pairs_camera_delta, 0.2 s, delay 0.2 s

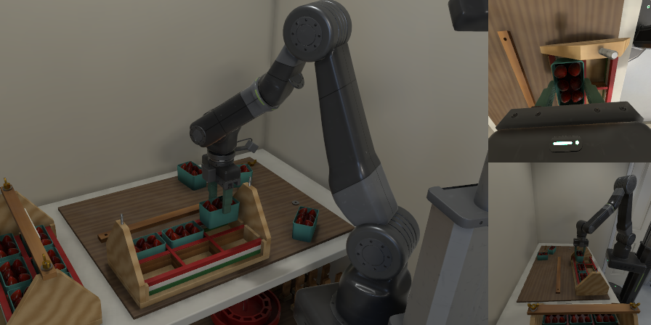R -63 103 1348, -5 89 45, 57 40 -72, 55. Base. Camera 834, 5 -89 -45

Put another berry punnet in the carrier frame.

position x=-2 y=+38 z=+20 rotation rx=-0.1 ry=+0.0 rz=+0.0 grip=-5
